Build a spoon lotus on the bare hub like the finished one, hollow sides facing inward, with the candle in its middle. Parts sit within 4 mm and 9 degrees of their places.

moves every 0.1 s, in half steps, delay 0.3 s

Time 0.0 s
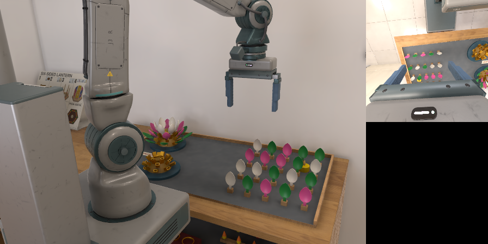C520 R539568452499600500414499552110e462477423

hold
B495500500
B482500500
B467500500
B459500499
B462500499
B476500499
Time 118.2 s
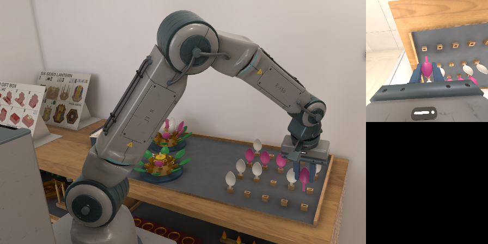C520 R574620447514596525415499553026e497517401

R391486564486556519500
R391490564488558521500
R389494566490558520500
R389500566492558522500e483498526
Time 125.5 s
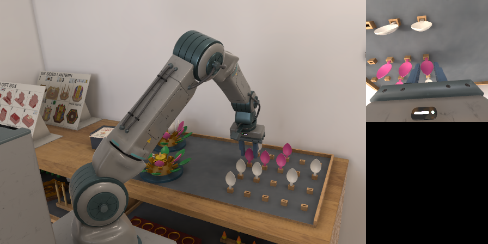C520 R551634514513596525413499549035e505529436

R500500500500500500496
hold
R500500500500500500496
hold
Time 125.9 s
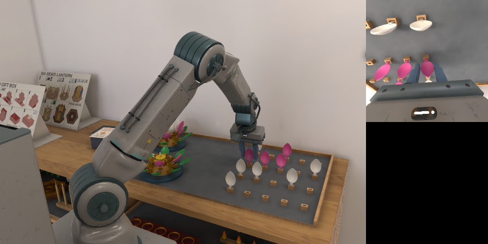C520 R551635515513596525413499549035e505530436

hold
R500500500500500500496
hold
R500500500500500500496
hold
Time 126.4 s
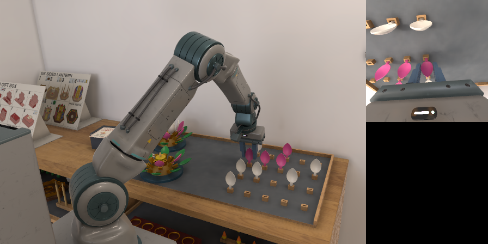C520 R551635515513596525413499549030e505530436

R500490500500500500496
R500472498
R500454498
R500444500500500500496
R496454501
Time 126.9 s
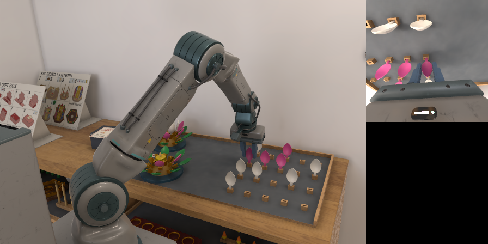C520 R551634515513596525413499549027e505529436

R490478500498502500500
R472496502493508506500
R444500508486514509500
R414500510479520515500
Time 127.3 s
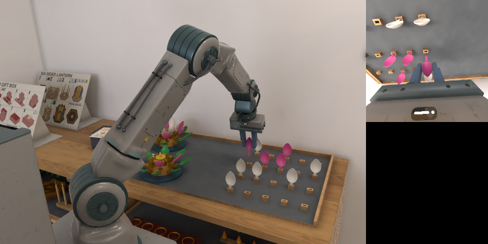C520 R550623514513596525413499549026e502526434

R388498513471526518500
R376500514470530523500
R370498515471530527500
R370498513471530528500e484516540
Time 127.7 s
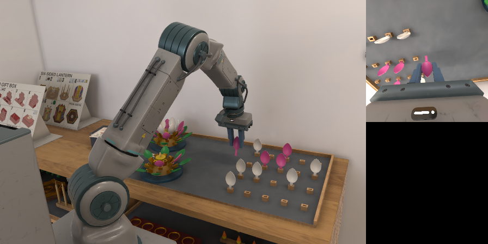C520 R536623516507599512419499559026e497524439

R371498517474530530500e490518539
R379498515478528529500e491518535
R395498514483524526500e494514528
R424500508488518519500
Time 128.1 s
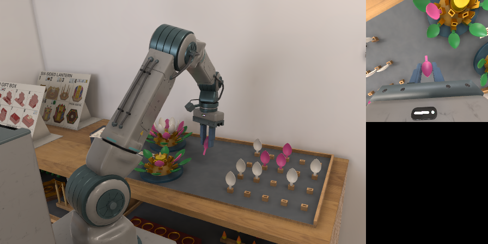C520 R509623519489599491435500576026e490525448

R456502503492510512500
R477506499
R489506498
R496504499
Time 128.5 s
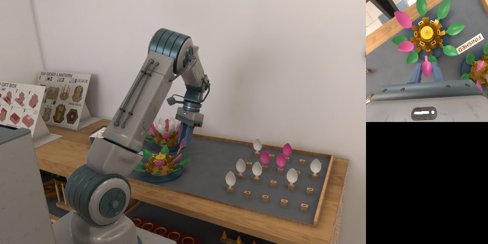C520 R489623522472594482447500585026e488528454

R498504498
hold
hold
R500500500
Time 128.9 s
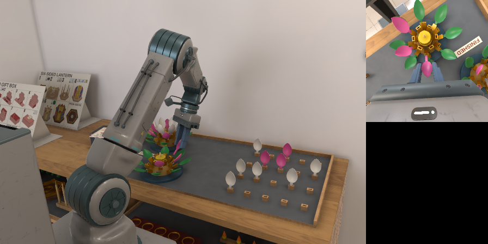C520 R487624521470594482448500585026e488528455

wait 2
R498502498502504500500
R497506496502506502500
R495508495502504502500
R493510495
R491512496
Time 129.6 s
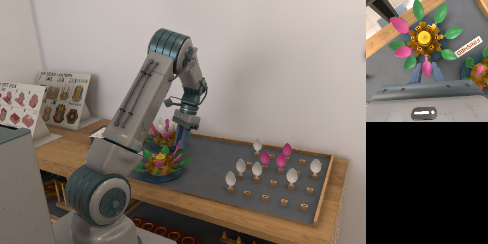C520 R487624521470594483449499586026e488528455

R491512494
R491512494
R493510495
R495506497
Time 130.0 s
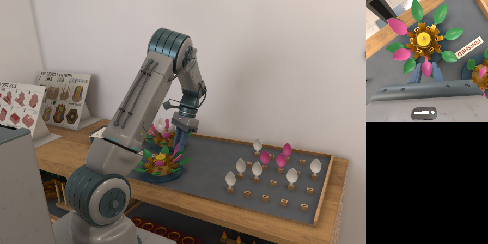C520 R485627520469594484450499587026e488527454

hold
hold
R500500498500500500513
hold
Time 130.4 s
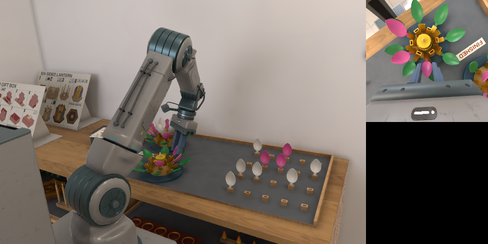C520 R484628519469594484450498587026e488527454

hold
hold
hold
hold
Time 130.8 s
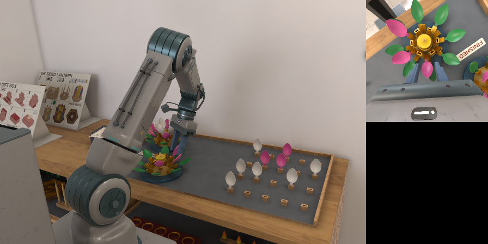C520 R484628519469594484451498587039e488527454

R505482503
R511464506
R514454507
R516458507
R515476503500498498500
R520494498501496496500
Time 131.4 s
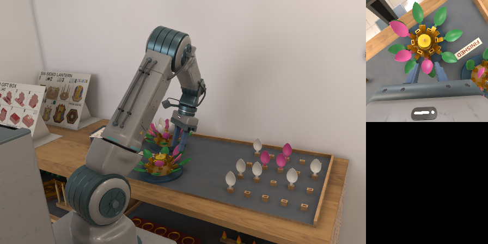C520 R485623520469594484450498587039e487526453

R543504491506490491500
R574506482511486483500
R601508477514480479500
R617510473517476476500e519490465
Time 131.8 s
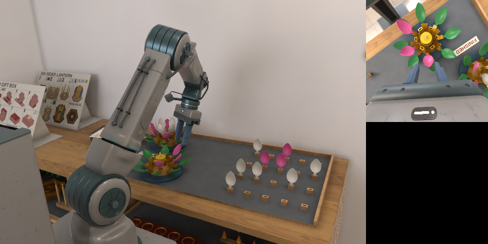C520 R489619520472595484449499586039e486525452

R627512471519474474500e524492458
R631510471521474475500
R627508471523474475500
R627508473526474476500
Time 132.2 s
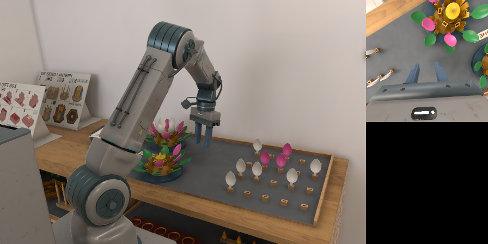C520 R511621515489599493436498577039e489523447

R625508474526474478500
R621508475525476481500
R606508480523478481500
R587510484519482486500
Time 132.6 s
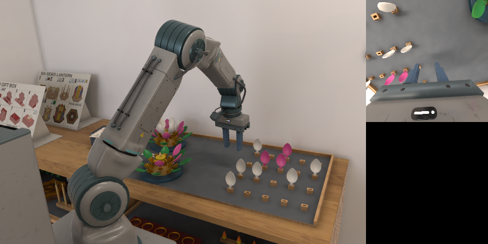C520 R535623510504600507424498565039e495522438

R555514490512490491500
R530514498507496496500
R511512504502498498500
R505508503
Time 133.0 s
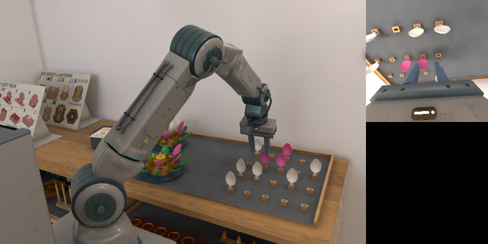C520 R559626505514595526414499550039e503526429

R500506502500500500500
hold
hold
hold
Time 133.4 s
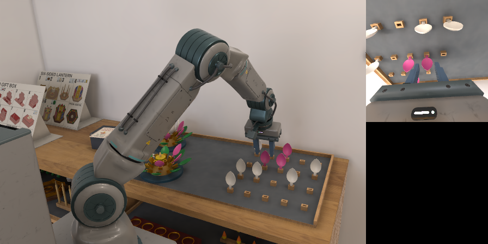C520 R562628505515595528413499549039e506528428

R500506502498500500500
R503512504495500503500
R504524509
R504532511496500503496
R504528507
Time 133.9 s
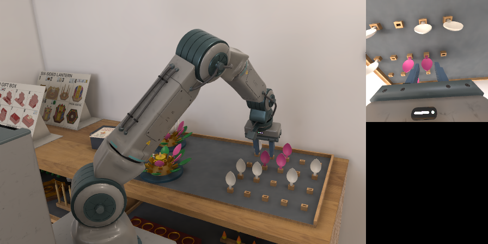C520 R562629506515595528413499549039e507528429

R503518505
hold
hold
hold
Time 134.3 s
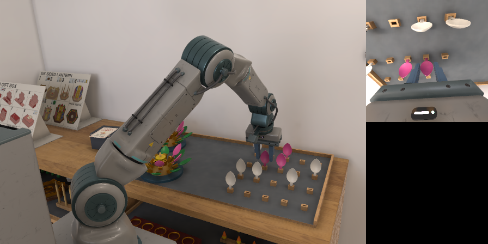C520 R563634507513596525413499549035e510532432

R500500500500500500496
R500500500
R500500500500500500496
hold
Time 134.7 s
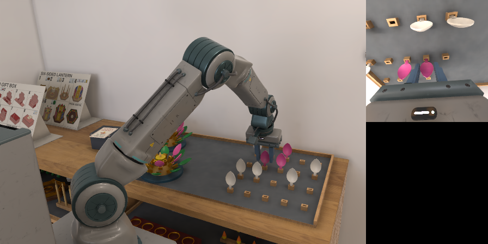C520 R563635508513596525413499549035e510533433

hold
R500500500500500500496
hold
R500500500500500500496
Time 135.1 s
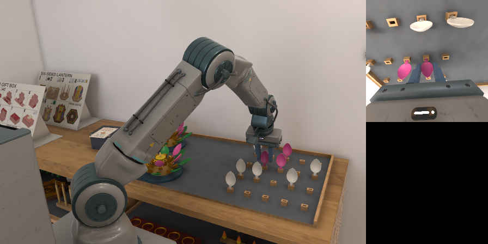C520 R563635508513596525413499549029e510533433

hold
R500490500500500500496
R500472500
R500454498e491484486
R500444498500500500496e488482484
R496454501e487484488
